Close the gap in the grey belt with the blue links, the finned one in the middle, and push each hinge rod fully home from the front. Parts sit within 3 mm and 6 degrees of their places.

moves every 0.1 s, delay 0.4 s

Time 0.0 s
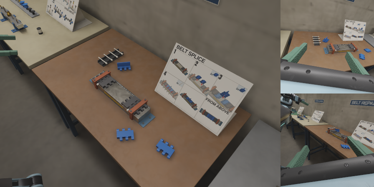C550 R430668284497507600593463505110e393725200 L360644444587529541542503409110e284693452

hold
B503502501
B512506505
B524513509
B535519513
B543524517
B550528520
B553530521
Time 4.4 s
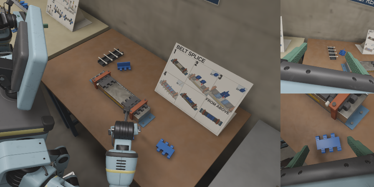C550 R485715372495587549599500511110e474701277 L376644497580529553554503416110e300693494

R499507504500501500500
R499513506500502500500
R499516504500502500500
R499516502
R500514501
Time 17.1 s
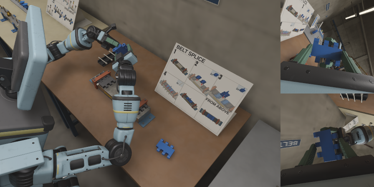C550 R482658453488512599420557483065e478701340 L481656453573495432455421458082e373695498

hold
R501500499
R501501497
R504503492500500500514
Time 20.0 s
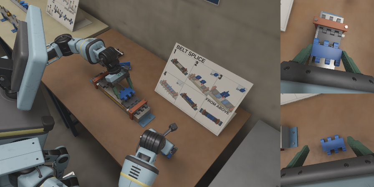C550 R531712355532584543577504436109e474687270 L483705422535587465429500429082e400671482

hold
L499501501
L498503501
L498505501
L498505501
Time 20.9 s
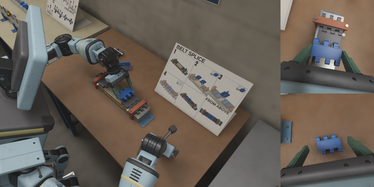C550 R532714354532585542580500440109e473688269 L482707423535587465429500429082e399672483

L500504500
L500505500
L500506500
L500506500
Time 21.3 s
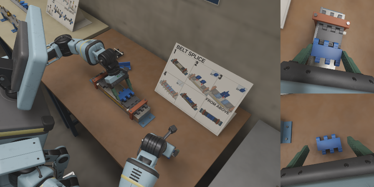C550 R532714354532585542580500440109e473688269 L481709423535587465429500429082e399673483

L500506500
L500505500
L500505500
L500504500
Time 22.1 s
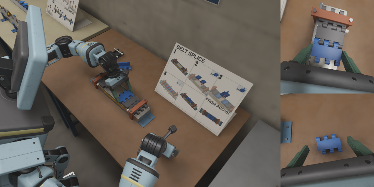C550 R532714354532585542580500440109e473688269 L481713423535587465429500429082e398676484

L500500500500500500500
hold
hold
hold
L500500500500500500518
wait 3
R500502500 L500498500
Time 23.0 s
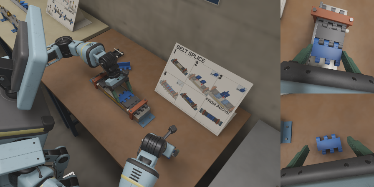C550 R532714354532585542580500440109e473688269 L481713423535587465429499429082e398676484

R502509502500501500500 L500491500
R503515503500502500500 L500484502501499500500
R503517502500502500500 L500481511500495500500
R501516501 L498483524499489499460
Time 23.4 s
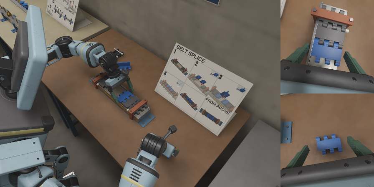C550 R532714354532585542580500440109e473688269 L481713423535587465429499429100e398676484

R500514501 L496489541499484498460
R500510501 L495496554499482498460
L494502561499480499472
R500502500500500500460 L494504562499478499500
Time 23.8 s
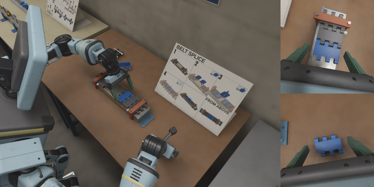C550 R533720354533585542579500439109e473690269 L481708425536587466432500427100e398673484

R500500500500500500460 L494504561500477499500e473499516
R500500500500500500460 L494502562500477499500e473497514
L493500563500478499500e477496511
L493501562500479500500
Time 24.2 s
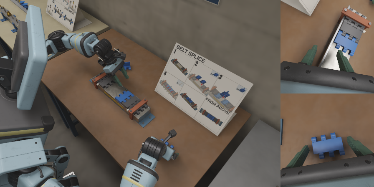C550 R533724354533585542579500439109e472691269 L479705447546586476453500412050e386672493

L493505558500481500500
L494509550501483499500
L496512534501488499500
L498513518500492499500
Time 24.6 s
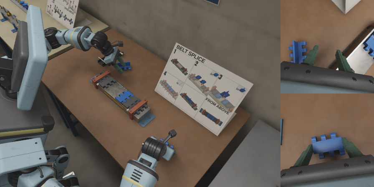C550 R533724354533585542579500439082e472691269 L476706473553585492485500401050e375672499

L500508507500496500500
L500502501
hold
hold
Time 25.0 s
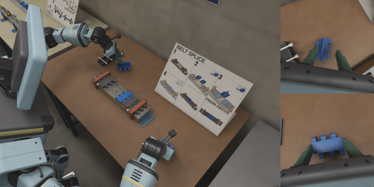C550 R533724355533585541579500439082e472691269 L474709494554584505510500401050e369673502

R500492500
R499484501
R493477509500494500500
R485474519499487500500
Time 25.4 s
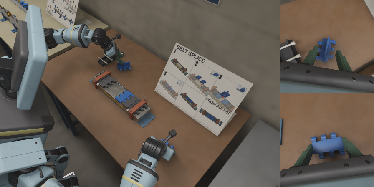C550 R533724354533585542579500439082e472691269 L474711496553584507514500401050e369674502

R476473531498483500500
R469474540499480499500
R465477546500479498500
R463479547500478498500
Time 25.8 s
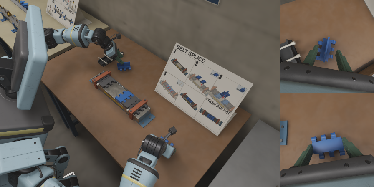C550 R532718356531585543581500441082e473690270 L474711496553584507514500401050e369674502

R462482548500478498500
R462484548501477498500e512495535
R461487548501477498500
R461489548500478498500
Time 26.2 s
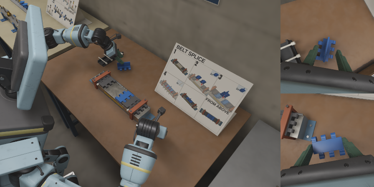C550 R520707372520585549594497467082e479688280 L474711496553584507513500401050e369674502

R461493548500478498500
R461495548500479499500
R460498547500480500500
R460500547499481500500
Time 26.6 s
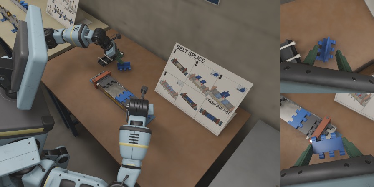C550 R503700394505585553600494500082e484687297 L474711496553584507513500401050e369674502

R460504547499481501500
R460506547499481502500
R463509544499482503500
R467511538500483504500
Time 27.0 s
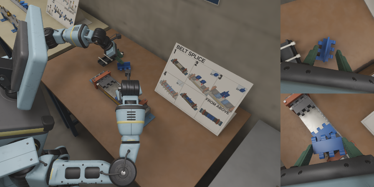C550 R486698415489585551594493532082e486686318 L474711496553584507513500401050e369674502

R476513526500486504500
R486513515500490503500
R494508506500494501500
hold
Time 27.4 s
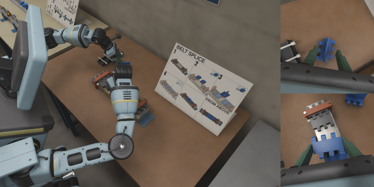C550 R469701435473586543582497558082e482685341 L474711496553584507513500401050e369674502

hold
hold
hold
R501501500
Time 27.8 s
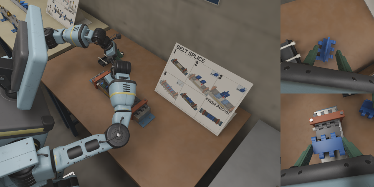C550 R462706443463585537571500570082e477687350 L474711496553584507513500401050e369674502

R503503500500501500500
R504504499
R504504499501501500500
R504505499501502500500
R503505499
R502504500
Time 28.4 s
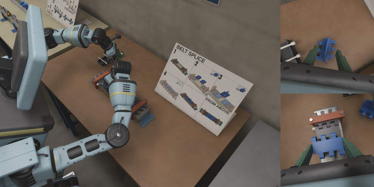C550 R462706443463585538571500570082e477687350 L474711496553584507513500401050e369674502

R501503500
R501503500
R500504500
R500505500
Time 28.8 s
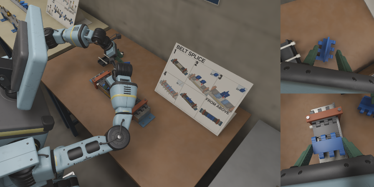C550 R464708442464585539573499569082e478689349 L474711496553584507513500401050e369674502

R500506500
R500506500
R500505500
R500505500
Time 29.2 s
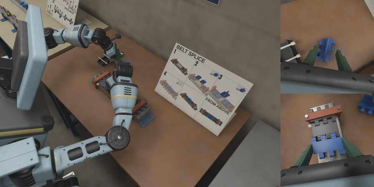C550 R464710442464585539573499569082e478689348 L474711496553584507513500401050e369674502

R500506500
hold
R500500500
hold
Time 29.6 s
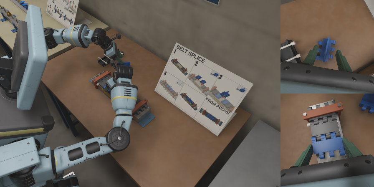C550 R464712442464585539573499569082e478691348 L474711496553584507513500401050e369674502

hold
hold
hold
hold
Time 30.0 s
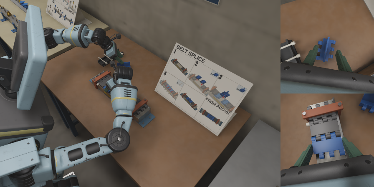C550 R464713442464585539573499569082e478691348 L474711496553584507513500401050e369674502

R500500500500500500518
hold
hold
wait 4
R500493500 L503506501
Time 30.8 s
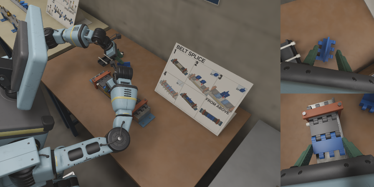C550 R464713442464585539573499569086e478691348 L474711496553584507513500401050e369674502

R500485499500501500500 L506514502500501500500
R505480493501503497500 L505517501
R512480483503506492500 L502515500
R521482467504510489500 L500513499
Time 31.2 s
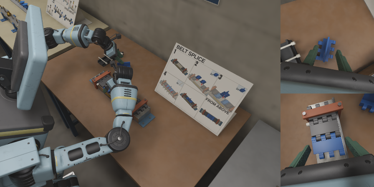C550 R464713442464585539573499569100e478691348 L474711496554584507513500401050e369674502

R528488454504511488500 L500511499
R532491447503511487500 L500507500
R532492445501511487500 L500503500500500500460
R532491444499512487500 L500501500500500499460
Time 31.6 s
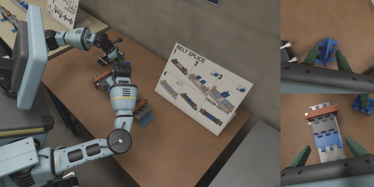C550 R468705437473586544577491564100e480687344 L476718497553584507513500401050e370677501

R532490444497512487500 L500500500500500499460
R532488444495512487500 L500500500500500500500
R533487444493513487500
R533487443491513488500
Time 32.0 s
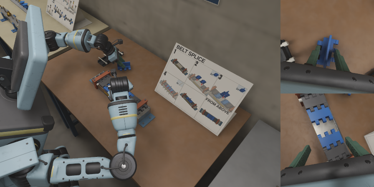C550 R481700414499587550583473549100e486685320 L476721496554584507513500401033e370679501

R532487443490512489500
R531489445490511490500
R529491449491510491500
R523493459493507494500
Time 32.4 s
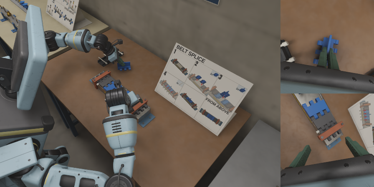C550 R495695389525588541585460535100e485680299 L476721496554584507513500401005e370679501

R516495472495505496500e493492482
R509498486e496495490
R503500495499501499500
hold
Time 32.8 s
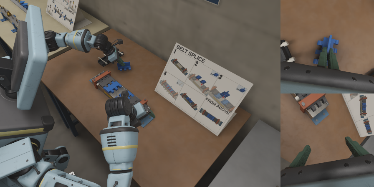C550 R508690366542587524583452527100e482676285 L476721496554584507513500401005e370679501

hold
L500492500
L500484499500499500500
L501476491500497500500
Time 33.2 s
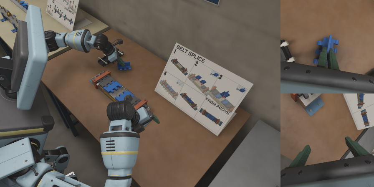C550 R511689360545587520583451526100e480674280 L476721496554584507513500401005e370679501

L502473481500494500500
L503471468499490500500
R500500500 L504473456499488500500e519481491
L505476448499486501500
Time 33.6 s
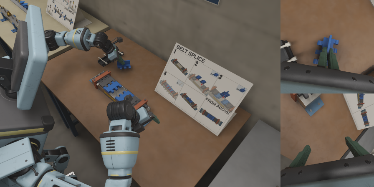C550 R511689360545587520583451526100e480674280 L476717496554584507514500401005e370677501

L504480447498485501500
L501484445498484500500
L498488444499483500500
L496492444500484501500
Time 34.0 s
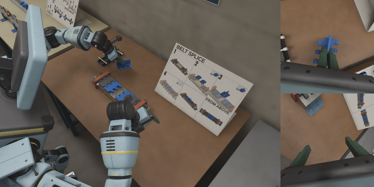C550 R511689361545587520583451526100e480674280 L477705481552584514529499404005e375671499

L494495444501486501500e534486469
L493500447501488500500e531487468
L493505454501489500500
L495510468501492500500
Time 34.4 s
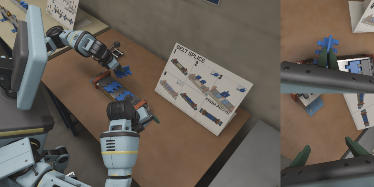C550 R511689361545587520583451526100e480674280 L477698457547585525551497414005e389665490

L498511483501494500500
L499509494
hold
hold
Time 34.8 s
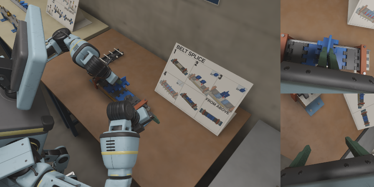C550 R511689360545587520583451526100e480674280 L474699435541584535565499424005e403660477

hold
L499501500
L498503501500499500500
L497504501
L497505501500499501500
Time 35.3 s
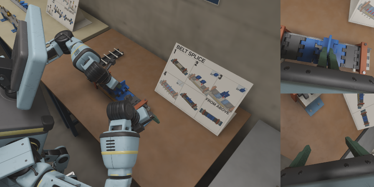C550 R511689361545587520583451526100e480674280 L474702433540584537568500427005e406661473

L497505501500499501500
L497505501
L497504501500499500500
L499503501
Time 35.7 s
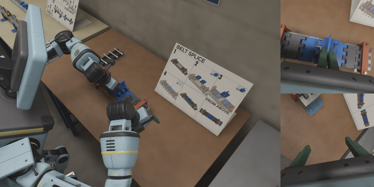C550 R511689361545587520583451526100e480674280 L473703433539584537569500427005e406661474

L500503501
L500504500
L500505500
L500505500
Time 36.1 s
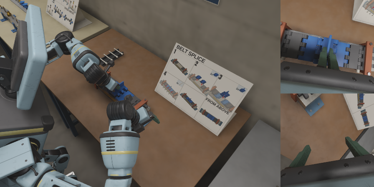C550 R511689361545587520583451526100e480674280 L472705433538585538570500428005e406663474

L500506500
L499506500
L500506499
L500505499
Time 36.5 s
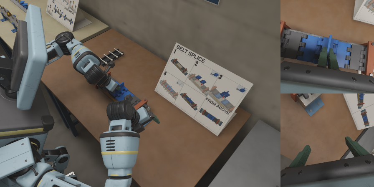C550 R511689360545587520583451526100e480674280 L472707433538585538570500429005e406664475

hold
hold
hold
L500501500499500501517
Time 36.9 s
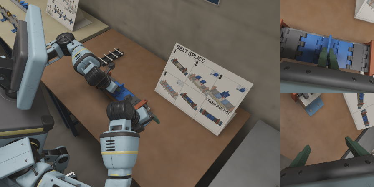C550 R511689361545587520583451526100e480674280 L472710433538585538570501429005e406665475

hold
hold
hold
L500492500
L500480500
